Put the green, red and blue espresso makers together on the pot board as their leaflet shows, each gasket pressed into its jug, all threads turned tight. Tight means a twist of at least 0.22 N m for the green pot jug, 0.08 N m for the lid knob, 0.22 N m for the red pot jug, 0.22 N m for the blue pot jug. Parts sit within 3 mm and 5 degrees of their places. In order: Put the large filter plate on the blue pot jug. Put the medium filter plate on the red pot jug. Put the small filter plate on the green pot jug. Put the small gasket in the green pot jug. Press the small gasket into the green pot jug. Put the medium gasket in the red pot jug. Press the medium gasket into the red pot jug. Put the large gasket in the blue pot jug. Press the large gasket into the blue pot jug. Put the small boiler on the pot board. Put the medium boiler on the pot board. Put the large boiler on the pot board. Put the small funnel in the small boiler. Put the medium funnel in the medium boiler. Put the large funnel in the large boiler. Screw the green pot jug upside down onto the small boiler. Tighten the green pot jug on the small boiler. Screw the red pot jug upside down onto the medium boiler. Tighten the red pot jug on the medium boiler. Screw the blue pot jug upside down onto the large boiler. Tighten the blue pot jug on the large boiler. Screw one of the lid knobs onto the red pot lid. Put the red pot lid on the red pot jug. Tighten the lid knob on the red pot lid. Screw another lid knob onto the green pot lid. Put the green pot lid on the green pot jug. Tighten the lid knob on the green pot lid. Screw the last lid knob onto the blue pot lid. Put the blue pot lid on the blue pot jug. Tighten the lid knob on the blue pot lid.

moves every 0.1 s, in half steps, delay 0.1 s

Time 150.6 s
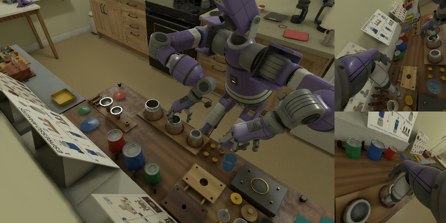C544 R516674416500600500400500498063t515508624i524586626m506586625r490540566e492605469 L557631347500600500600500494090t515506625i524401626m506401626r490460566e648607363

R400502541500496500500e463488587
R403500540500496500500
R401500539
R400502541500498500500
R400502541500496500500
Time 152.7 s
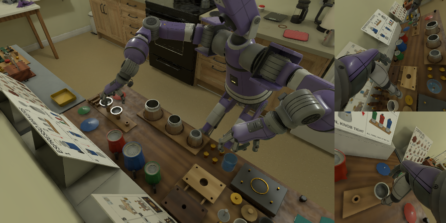C544 R431676451500600500401500487074t515502624i524591626m506591625r490540566e480607523 L557631347500600500600500494090t515506625i524401626m506401626r490460566e648607363

R501558498501498498500e498520489
R498548499e497516484
R500532500
R500520500
R500510500
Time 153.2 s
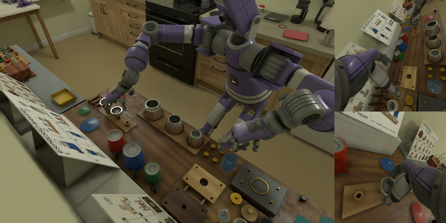C544 R431689450501600500401501485074t515502624i524591626m506591625r490540566e480612521 L557631347500600500600500494090t515506625i524401626m506401626r490460566e648607363

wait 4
Rt500504500i500498500m500497500
Rt500506500i500496500m500495500
Rm500495500
Rt500505500i500496500m500495500
Rt500505500i500496500m500495500
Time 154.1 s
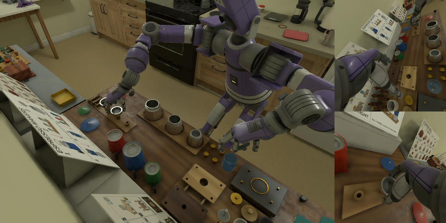C544 R431689450500600500401501485065t515507624i524588626m506587625r490540566e480613520 L557631347500600500600500494090t515506625i524401626m506401626r490460566e648607363

Ri500496500m500495500
Rt500504500i500496500m500495500
Rt500504500i500496500m500495500
Rt500499500i500495500m500499500
Ri500495500
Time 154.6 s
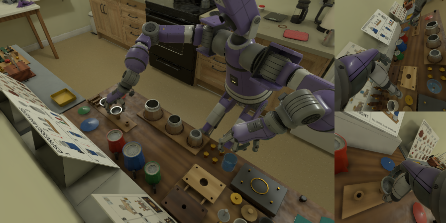C544 R431689450500600500401501486055t515512624i524582626m506581626r490540566e480613520 L557631347500600500600500494090t515506625i524401626m506401626r490460566e648607363

Rt500502500i500500499m500498500
Rt501508499i500500499m500496499r500500499
Rt501513499i500498500m500494499r500500497
Rt501513499i500495500
R500496500i499493500m500492498r500500497
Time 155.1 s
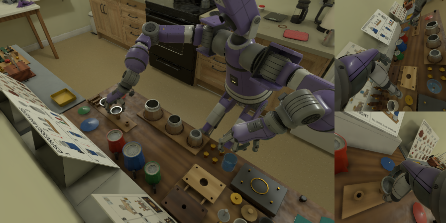C544 R431689450500600500401501486052t515513624i524581625m506580625r490540565e480613520 L557631347500600500600500494090t515506625i524401626m506401626r490460566e648607363

R500476500t500511499r500500497
R502454501
R504446499m500493499r500500497
R514446496
R543438488502500501500r500501497e504464508
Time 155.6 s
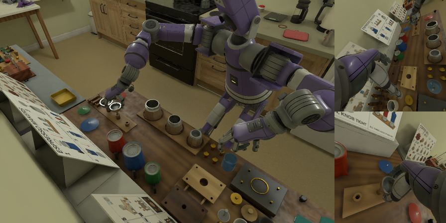C544 R432681450500600500401500486051t515514624i523580625m506580625r490540560e480610522 L557631347500600500600500494090t515506625i524401626m506401626r490460566e648607363

R575434480501500503500e504458501
R597444473
R607464472504500501500i500495500r500501498
R613480470
R613490470502502501500e495486454
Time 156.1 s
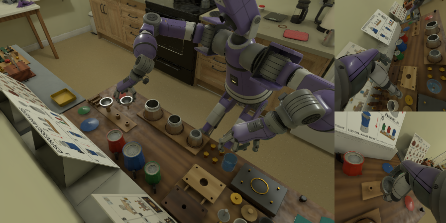C544 R452667445498600501401498485051t515514624i523580625m506580625r490542557e481601522 L557631347500600500600500494090t515506625i524401626m506401626r490460566e648606363

R614496471504502501500e497486442
R615496469504500501500e500488430
R618496468e504490418
R617498469504500501500e507490409
R617498469e517492398
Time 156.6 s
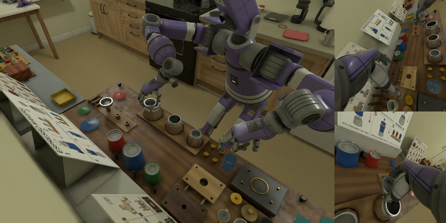C544 R483664437496600503401497486051t515514624i524580626m506580625r490542556e481598506 L557631347500600500600500494090t515506625i524401626m506401626r490460566e648606363

R610502471502500501500e531474396 Le499500502
R591510477502500501500e533480408
R563516484e529488432
R531512492e519488464
R510504497e506496489
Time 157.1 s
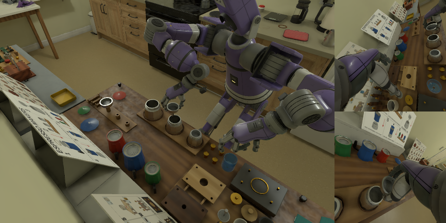C544 R509666431494600505401495486051t515514624i524580626m506580625r490542556e487594482 L557631346500600500600500494090t515506625i524401626m506401626r490460566e648606363

Re500502500
hold
hold
hold
hold
